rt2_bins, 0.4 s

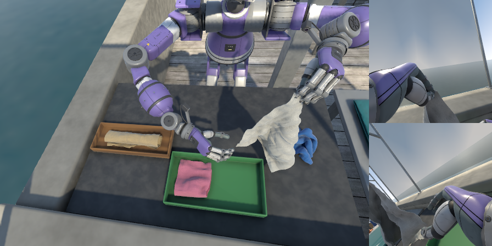R 598 4 1005, -20 93 -31, 96 25 14, 46, tips 15 17 124, 21 77 125, 4 77 125, -12 78 122. L 551 161 1231, 55 -53 -65, -79 -6 -61, 0, tips 14 -46 122, 19 -54 125, 5 -55 124, -13 -50 122. Base. Camera 908 -39 1647, -51 -17 -85, -14 98 -11

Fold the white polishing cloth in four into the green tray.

0 124 151 120 128 128 128 158 128 125 128 128 127 128 128 127 128 128 125 128 128 128 128 128 128 128 255 128 128 128 128 128 128 128 128 128 128 128 128 128 128 128
